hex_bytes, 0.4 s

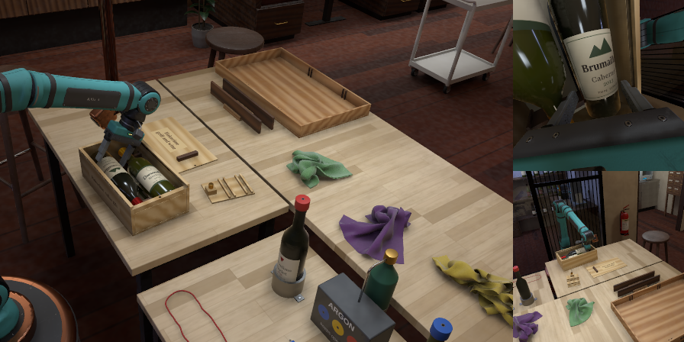R -375 980 1319, -43 84 -34, -65 -55 -53, 79. Base. Camera 1063, 5 60 80, 100 -9 0

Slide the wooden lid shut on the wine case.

8217D846D9F07AAB4A490800800800
